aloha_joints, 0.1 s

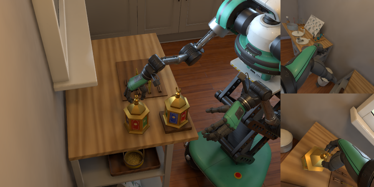R joints 41 13 -21 89 1 -93 39, 602 -192 194, -5 1 -100, 92 -38 -5, 38, tips 15 21 124, 24 74 125, 6 73 125, -10 42 59, -22 40 54. L joints 24 12 4 133 12 -88 70, 533 217 392, 59 -56 -58, -70 -71 -3, 96, tips 15 12 123, 21 -106 124, 4 -106 125, -13 -107 122, -28 -104 102. Torso joints 276. Base. Camera 1137 772 1298, -36 -62 -70, -86 50 -1
[0.424, 0.208, 0.065, 2.313, 0.216, -1.531, 1.225, 1.00, 0.015, 0.012, 0.123, 0.021, -0.106, 0.124, 0.004, -0.106, 0.125, -0.013, -0.107, 0.122, -0.028, -0.104, 0.102, 0.721, 0.223, -0.369, 1.560, 0.022, -1.623, 0.680, 0.39, 0.015, 0.021, 0.124, 0.024, 0.074, 0.125, 0.006, 0.073, 0.125, -0.010, 0.042, 0.059, -0.022, 0.040, 0.054, 0.276, 0.000, 0.000, 0.000]

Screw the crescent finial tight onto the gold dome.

[0.422, 0.208, 0.066, 2.312, 0.216, -1.530, 1.224, 1.00, 0.015, 0.012, 0.123, 0.021, -0.106, 0.124, 0.004, -0.106, 0.125, -0.013, -0.107, 0.122, -0.028, -0.104, 0.102, 0.806, 0.214, -0.355, 1.446, 0.135, -1.676, 0.596, 0.46, 0.015, 0.017, 0.124, 0.024, 0.076, 0.125, 0.006, 0.076, 0.125, -0.010, 0.041, 0.066, -0.021, 0.040, 0.058, 0.277, 0.000, 0.000, 0.000]
